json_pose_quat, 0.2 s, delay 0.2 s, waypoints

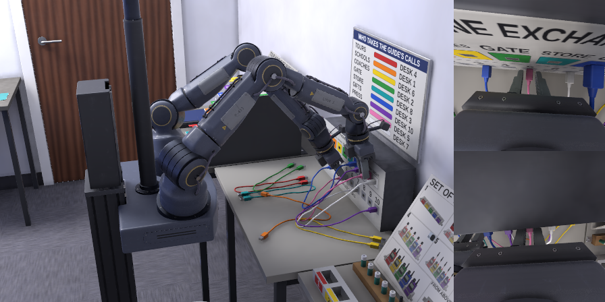R 641 -131 159, 21 -1 -98, -1 -100 1, 14. L 637 29 79, 50 0 -87, 0 -100 0, 25. Base. Camera -93 -1559 938, 18 90 -40, 98 -22 -3
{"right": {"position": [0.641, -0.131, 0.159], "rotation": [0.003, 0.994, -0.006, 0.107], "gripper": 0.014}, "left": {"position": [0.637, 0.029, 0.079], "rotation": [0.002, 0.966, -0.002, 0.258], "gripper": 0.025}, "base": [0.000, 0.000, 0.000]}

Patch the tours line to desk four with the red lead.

{"right": {"position": [0.642, -0.131, 0.159], "rotation": [0.004, 0.994, -0.006, 0.109], "gripper": 0.028}, "left": {"position": [0.638, 0.029, 0.079], "rotation": [0.004, 0.966, -0.002, 0.258], "gripper": 0.028}, "base": [-0.001, 0.000, 0.000]}
